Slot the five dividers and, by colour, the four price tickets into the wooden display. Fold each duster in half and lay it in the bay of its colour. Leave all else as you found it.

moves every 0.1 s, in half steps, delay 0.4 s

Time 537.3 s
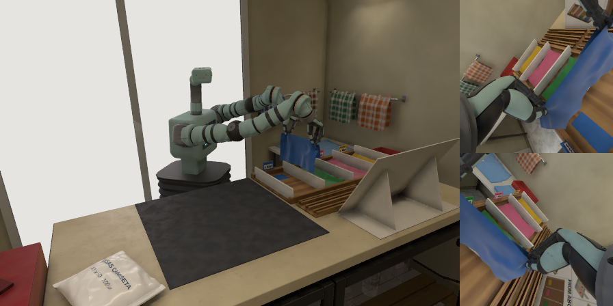C518 R589590567500600500590500544000t512529605i518539604m503536604e506576574 L569591608488599496406488469000t513472604i518462604m503464605e530564672

R496522504 L498522506500500498500
R496522504 L498522506500500496500
R496524504 L500524506500500496500
R498524504 L502524506502500496500
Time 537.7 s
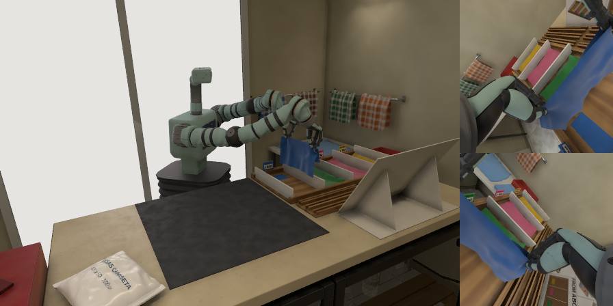C518 R588595567500600500590500543000t512529605i518539604m503536604e505582571 L569595608490599496406489468000t513472604i518462604m503464605e532567673

R500526504 L502524508502500496500
R502526506 L502526508500500494500
R502524506 L504524508500500494500
R502522506 L502524508502500494500
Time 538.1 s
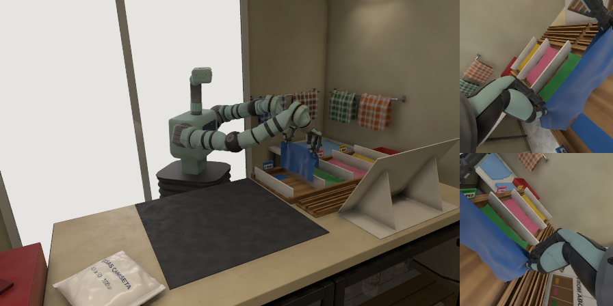C518 R588600567500600500590500544000t512529605i518539604m503536604e504587570 L570601608492600497406492468000t513472604i518462604m503464605e534570674

R502524506 L500522506502500494500
R496520504 L494520504
R490516500 L488518499500500496500
R486512497 L484512497
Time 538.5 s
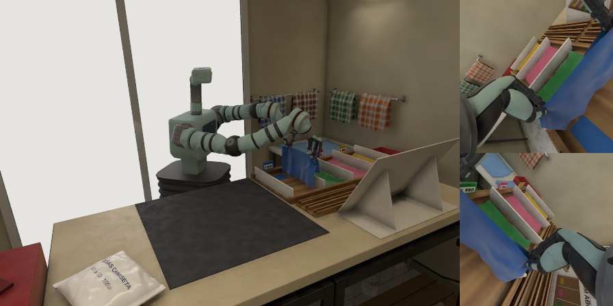C518 R589607567500600500590500544000t512529605i518539604m503536604e504591569 L571607609496600498406496467000t513472604i518462604m503464605e536573676

R482504497 L482506497
R482502497 L482502499
R484502497 L484500499
R486504497 L486502499
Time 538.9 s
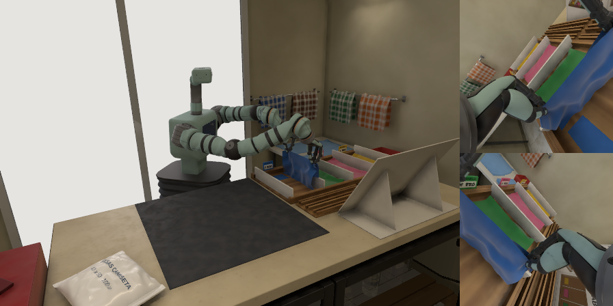C518 R589612567500600500590500544000t512529605i518539604m503536604e503595568 L570612609500600500405500467000t513472604i518462604m503464605e537576676

R490504500 L488504499
R492504500 L490504500
R492504500 L490504502
hold
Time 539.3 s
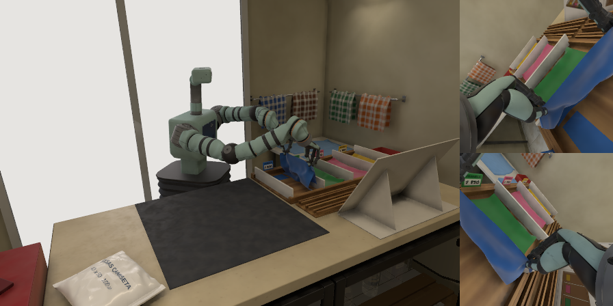C518 R586614566500600500590500544000t512529605i518539604m503536604e500598566 L567614607500600500405500467000t513472604i518462604m503464605e536577675

L496498504
hold
hold
hold
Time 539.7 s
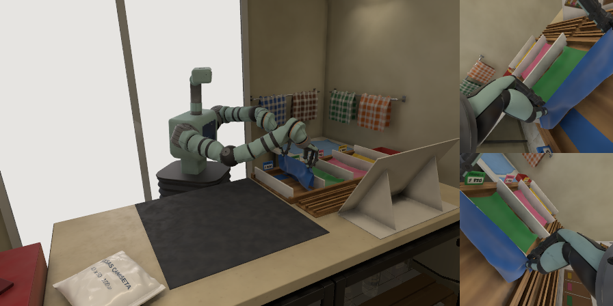C518 R584616565500600500590500544000t512529605i518539604m503536604e498600564 L565616606500600500405500467000t513472604i518462604m503464605e535577674

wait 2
R498500502 L498500504
R498504502 L496504502
R500506504 L494506502
R500506504 L492508502500500502500
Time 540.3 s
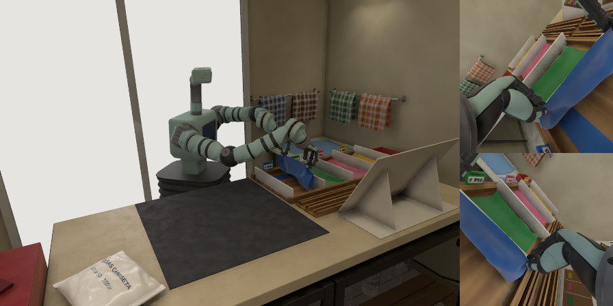C518 R584616565500600500590500544000t512529605i518539604m503536604e498600564 L565616606500600500405500467000t513472604i518462604m503464605e535577674

R498508504 L492508502
R498508502 L490508500500500502500
R498508502 L488510499
R498510504 L486512499498500504500
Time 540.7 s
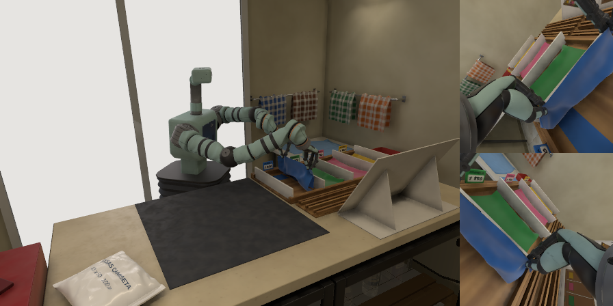C518 R585617565500600500590500544000t512529605i518539604m503536604e498601564 L564617606500600500405500467000t513472604i518462604m503464605e535578673

R498512504500500502500 L484512497
R494512504498500502500 L484512497498500504500
R490514500498500502500 L482514497498500506500
R486516497498500504500 L480516497
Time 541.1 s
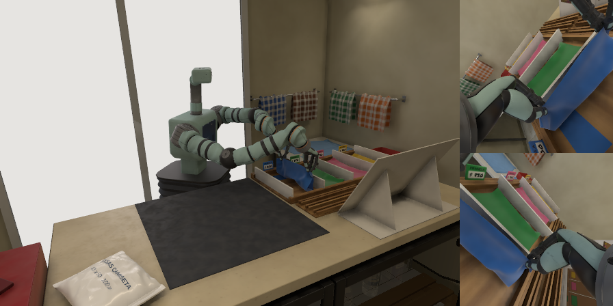C518 R585620565500600500590500544000t512529605i518539604m503536604e498602564 L563620605498600500406498467000t513472604i518462604m503464605e535579672

R482516495498500506500 L480518495498500504500
R480516495498500506500 L480518495498500506500
R480514495498500506500 L482516497498500506500
R480514495498500506500 L482514497498500504500
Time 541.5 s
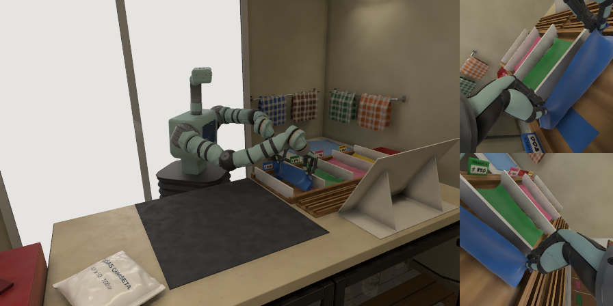C518 R583624564498600499590502543000t512529605i518539604m503536604e497604564 L559624603495600498406494467000t513472604i518462604m503464605e534581672

R482514495498500506500 L484512499500502504500e494502494
R484510495498500504500 L486510499500502504500e494498496
R486508495498500504500 L488508499498500502500e494496494
R486508497498500504500 L490508500498500502500e494496494
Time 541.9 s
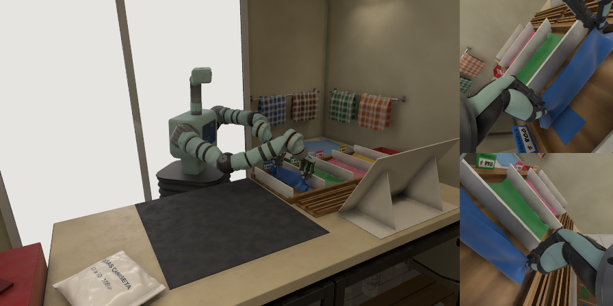C518 R579628562494600497590507543000t512529605i518539604m503536604e495607562 L555629601491600497406490467000t513472604i518462604m503464605e533584670

R486508497498500504500 L490508502e496500496
R488506497498500504500 L492506502500500502500e494498496
R492504500498500504500 L494504502500500502500e494498496
R492502500 L492504502e496502498
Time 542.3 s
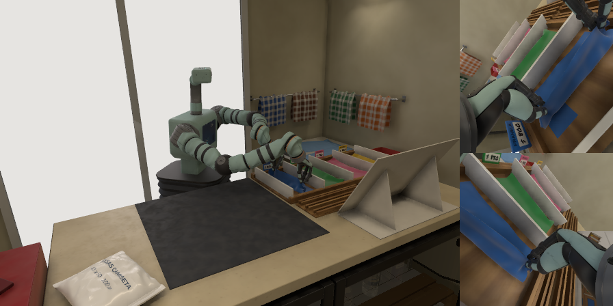C518 R576631561491599496590510543000t512529605i518539604m503536604e493609561 L553632600489599496406488468000t513472604i518462604m503464605e532583669

R494500502 Le496500496
hold
hold
hold
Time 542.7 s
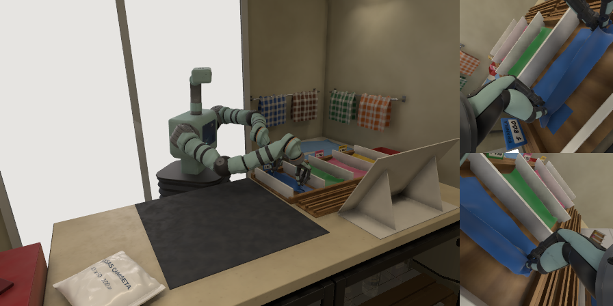C518 R574634560488599494589513543000t512529605i518539604m503536604e491610560 L551634599488599496406487468000t513472604i518462604m503464605e531583669

R500494504 L502490506
R502490504 L508484508
R504488506500500498500 L510482510500500498500e500480500
R504488506 L510480510500500496500
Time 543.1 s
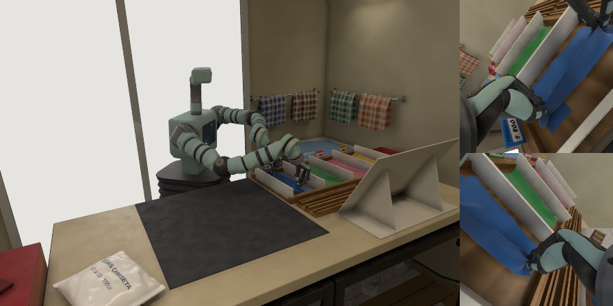C518 R574634560488599494589513543000t512529605i518539604m503536604e491610560 L551634599487599496406487468000t513472604i518462604m503464605e531582669

R504486506500500496500 L514474511500500496500
R506484506502500496500 L516472511502500496500
R508484508502500496500 L517470513502500496500
R510484508 L521470513502500494500
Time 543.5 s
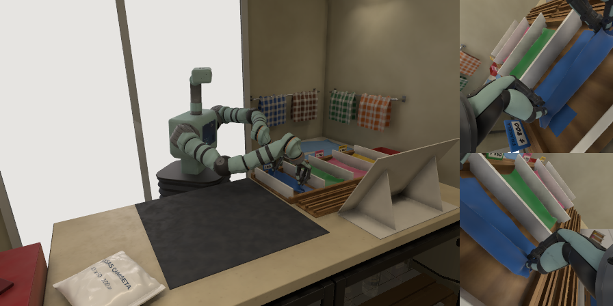C518 R575633560489599494589513543000t512529605i518539604m503536604e492609560 L553632600489599496406488468000t513472604i518462604m503464605e532580669

R512482509500498496500 L525468513502500494500
R512482511502498496500 L525466515500500494500
R510484510502500496500 L525468515500500492500
R510484508502500494500 L523470513502500492500
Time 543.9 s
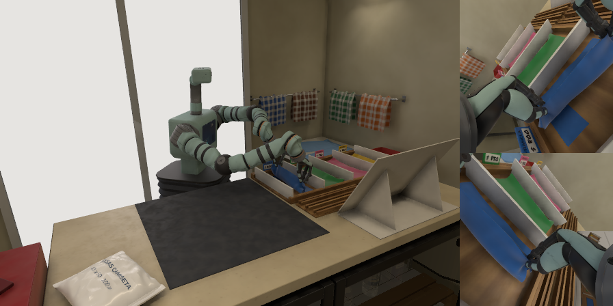C518 R577630561491600496590510543000t512529605i518539604m503536604e493608561 L557626602491600497406491468000t513472604i518462604m503464605e532576671

R510484508502500494500 L524472511502500494500
R508486506 L522476511502500494500
R506488506500500496500 L520482511502500494500
R506490506 L518486511500500496500
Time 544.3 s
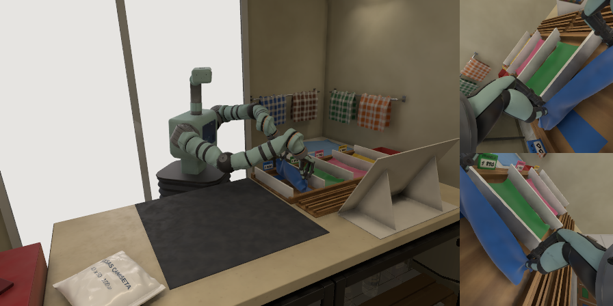C518 R580627563494600497590507544000t512529605i518539604m503536604e495606562 L564620605497600499405496468000t513472604i518462604m503464605e533573672

R506490506 L514488511500500496500
R504490506 L512490509
R500494506 L506492506
L500496506
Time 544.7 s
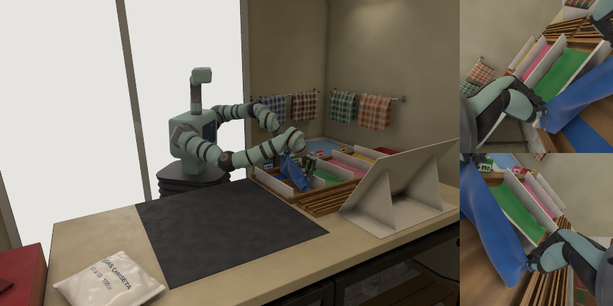C518 R582625564497600498590503544000t512529605i518539604m503536604e496605563 L569616606500600501405501468000t513472604i518462604m503464605e533571673

R496498502 L498502504
R496502502 L496508504
R496502502 L494508504
R494502502 L494508502
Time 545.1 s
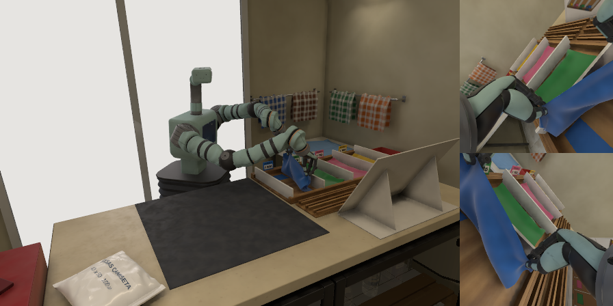C518 R583624564497600498590503544000t512529605i518539604m503536604e497604564 L571614607502600501405502468000t513472604i518462604m503464605e534571673

R492502500 L492510502
R492504500500500502500 L488512499498500502500
R490504500 L484512499498500504500
R490504500498500502500 L484512499498500506500
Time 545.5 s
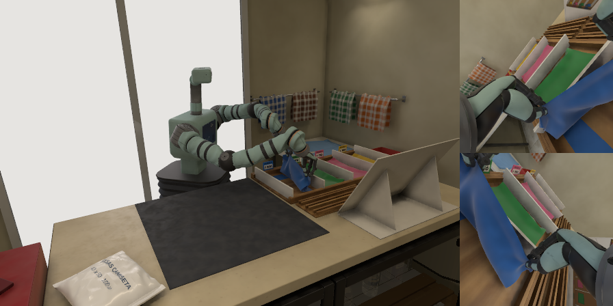C518 R583625564497600498590503544000t512529605i518539604m503536604e497605564 L571616607502600501405502468000t513472604i518462604m503464605e534572673

R488504499498500504500 L482514497498500506500
R488504499 L480514497498500506500
R488506497498500504500 L480514497
R486506497498500504500 L480516497498500504500
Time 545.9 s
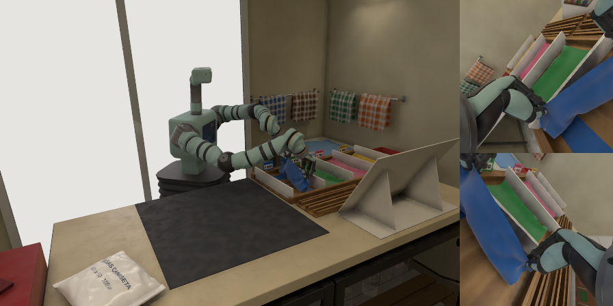C518 R581627563496600498590504544000t512529605i518539604m503536604e495606563 L568620606500600500405500468000t513472604i518462604m503464605e534573673

R486506499498500504500 L478516497498500506500
R488506499498500504500 L478516495498500506500
R488506497498500504500 L480516495498500506500
R488506497498500504500 L480516497498500506500
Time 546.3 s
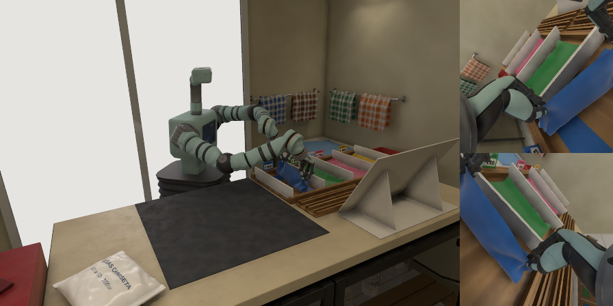C518 R579629562493600497590508544000t512529605i518539604m503536604e494607562 L564624604496600499405496468000t513472604i518462604m503464605e534575672

R490506500 L482514497498500504500
R490504500498500502500 L482510497498500504500
R490502500 L484510499500500504500
R490502500500500502500 L486510499500500504500
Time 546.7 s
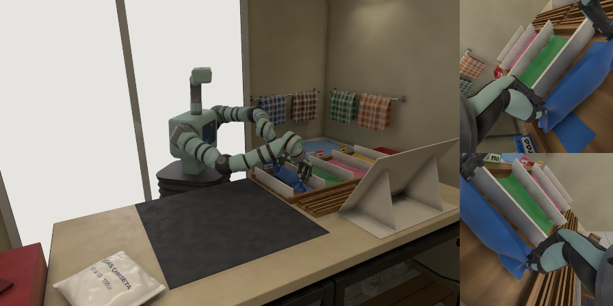C518 R576631561490599495589511544000t512529605i518539604m503536604e493608561 L560628602492600497406491468000t513472604i518462604m503464605e533577671

R492502500500500502500 L488508499
R494502502 L488506499498500502500
R494500502 L490506502
R494500502 L490504502e494498494
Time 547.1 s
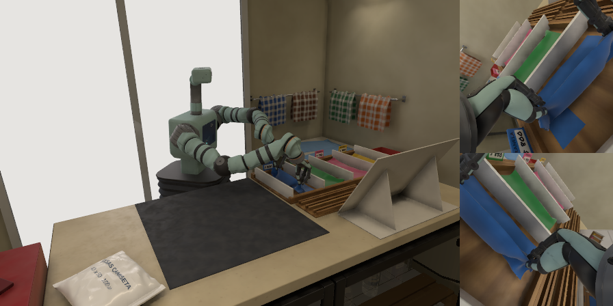C518 R575633560489599494589512543000t512529605i518539604m503536604e492609560 L557631601489599496406488468000t513472604i518462604m503464605e532579670

hold
hold
hold
hold
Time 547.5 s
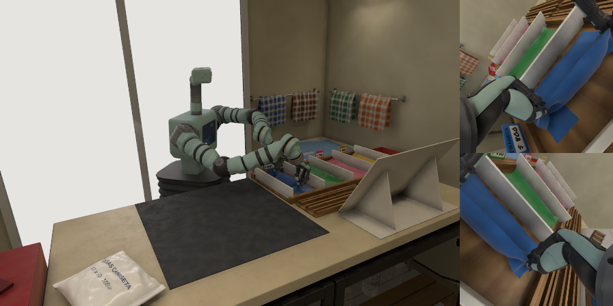C518 R574634560488599494589513543000t512529605i518539604m503536604e491610559 L555634600487599496406487468000t513472604i518462604m503464605e532580670

hold
hold
R498496504
R498496506 L500496506
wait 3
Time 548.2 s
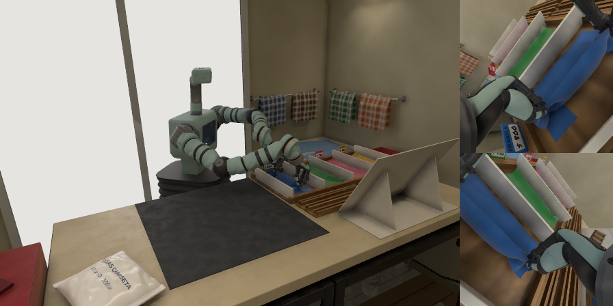C518 R573634560488599494589513543000t512529605i518539604m503536604e490610559 L554634600487599496406487468000t513472604i518462604m503464605e531579669

R496494502 L496494504
L494492502500500502500
R494494500 L492490502
R492494500 L490490502
R492494500 L488490499
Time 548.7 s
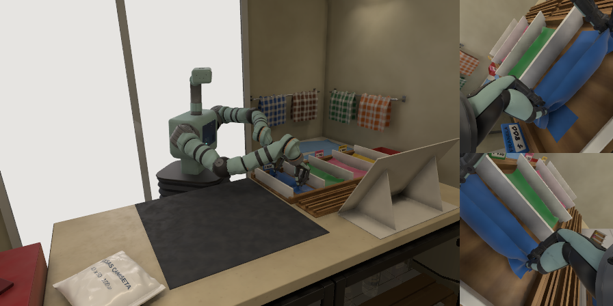C518 R573634560488599494589513543000t512529605i518539604m503536604e490610559 L554634600487599496406487468000t513472604i518462604m503464605e532579670

R492496500 L486490499498500502500
R492496500 L484492499
R492496500 L486494499500500502500e490494496
R492496500 L486494499500500502500e488490491
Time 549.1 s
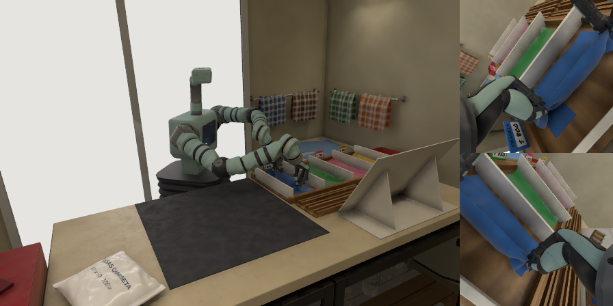C518 R572633559488599494589513543000t512529605i518539604m503536604e490610559 L553632600486599496406486468000t513472604i518462604m503464605e531579669

R492498500 L486494499500500502500e488490491
R492498500500500502500 L488496501
L492496502
L496496504498500502500
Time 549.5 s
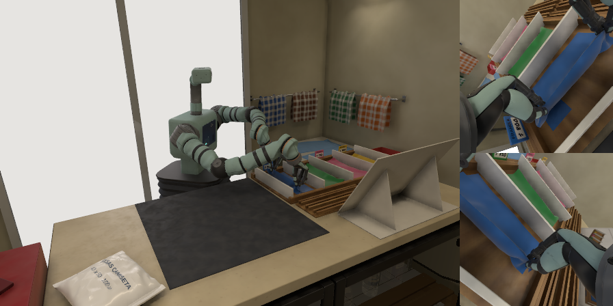C518 R571633559488599494589513543000t512529605i518539604m503536604e489611558 L550631599485599495407484468000t513472604i518462604m503464605e530577668

L498496504
hold
hold
R500494504500500498500 L502492506500500498500
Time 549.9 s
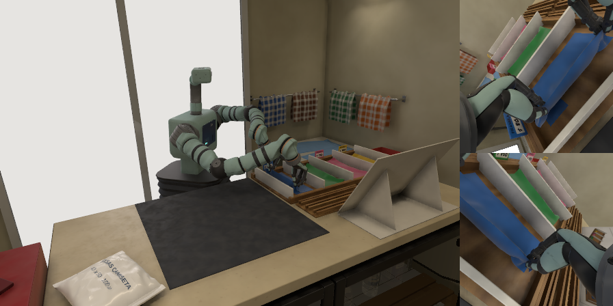C518 R570633558487599494589514543000t512529605i518539604m503536604e488611557 L548631598484599495407483468000t513472604i518462604m503464605e529575667

R502492504 L508488508
R506490506500500498500 L512486509502500498500
R508490508500500498500 L516484509502500496500
R510488508500500498500 L518482511
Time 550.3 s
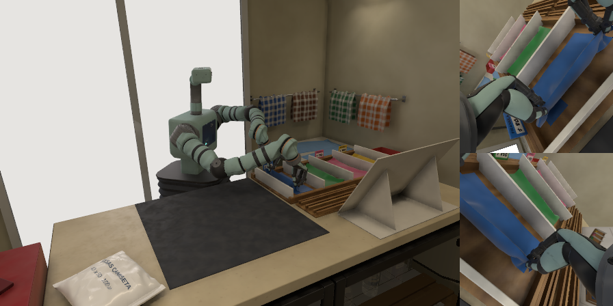C518 R570633558488599494589514543000t512529605i518539604m503536604e488611557 L548631598484598494407483468000t513472604i518462604m503464605e529575668

R510486506500500498500 L519480513500500496500
R512486509502500496500 L523478513500500494500
R514486509 L525476513502500494500
R514486509500500496500 L527474513502500494500
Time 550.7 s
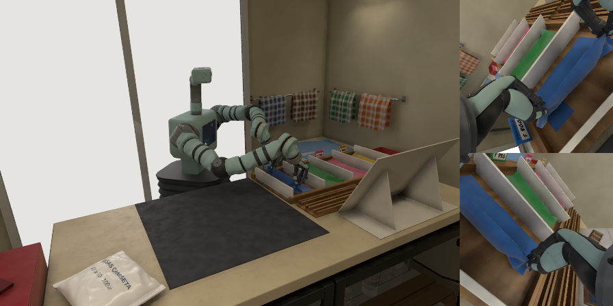C518 R572632559489599495589512543000t512529605i518539604m503536604e489610558 L552628599486599495407485468000t513472604i518462604m503464605e529574668

R516484511500500496500 L529474515502500492500
R515484513502500496500 L529474515502500492500
R515484513 L529474515502500492500
R516484509500500496500 L527476515502500492500
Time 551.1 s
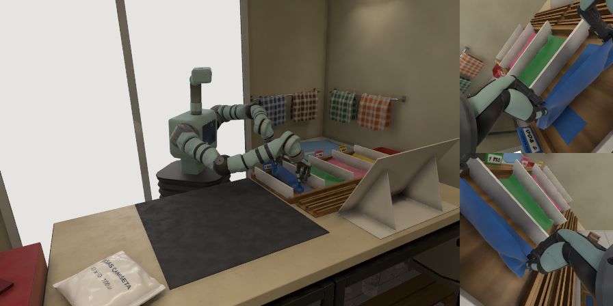C518 R575630560491600496590510543000t512529605i518539604m503536604e491608560 L557624601489599497406489468000t513472604i518462604m503464605e531572670

R514486509500500494500 L527478515500500494500
R514488509502500494500 L525480513500500494500
R512488509502500496500 L524484511502500494500
R510490508 L520490511502500494500
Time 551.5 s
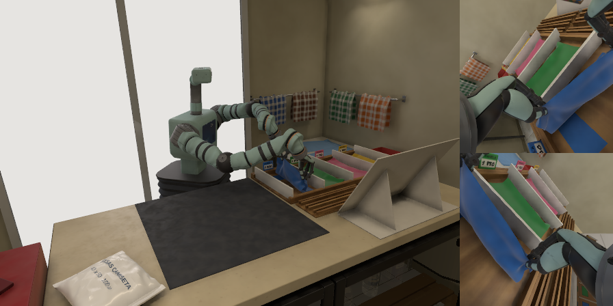C518 R579627562493600497590507544000t512529605i518539604m503536604e494606562 L565619604495600499406495468000t513472604i518462604m503464605e531570671

R508492508500500498500 L518494511500500494500
R508494508 L516498511500500496500
R506496506 L514498511
R502496504 L506498508500500498500
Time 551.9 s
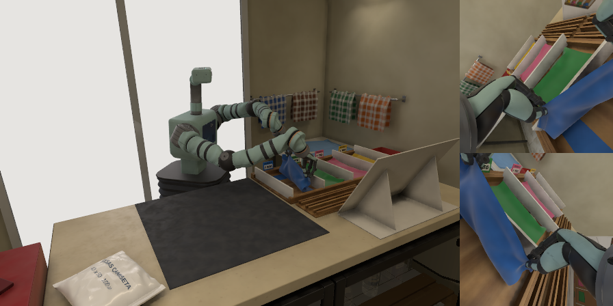C518 R583625563496600499590504544000t512529605i518539604m503536604e496605563 L571616606499600500405499467000t513472604i518462604m503464605e532569672

L500498506
R496498502 L498502504
R496502502 L498506504
R496504504 L498508506
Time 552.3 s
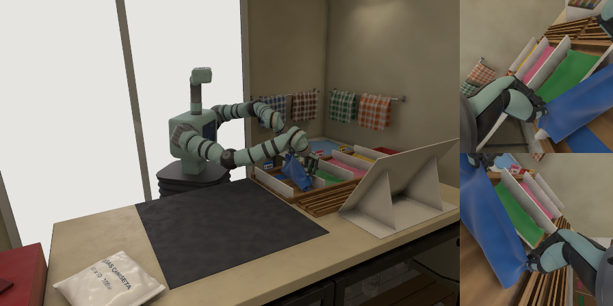C518 R585625564497600499590503544000t512529605i518539604m503536604e498603565 L574616607501600501405501467000t513472604i518462604m503464605e533570673

R496504504 L500510506
R496502502 L498512504
R492502500 L494512502500500502500
R490502500 L490512502498500504500
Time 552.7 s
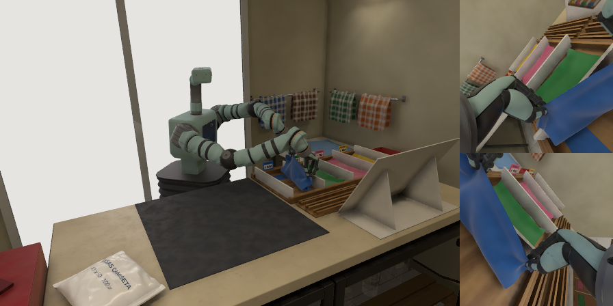C518 R585626564497600499590503544000t512529605i518539604m503536604e498604565 L574617607502600501405502467000t513472604i518462604m503464605e533570673

R490502498498500502500 L488514499498500504500
R488502497498500504500 L484512497498500504500
R486504497498500506500 L480512497498500504500
R486504497 L476512497498500504500
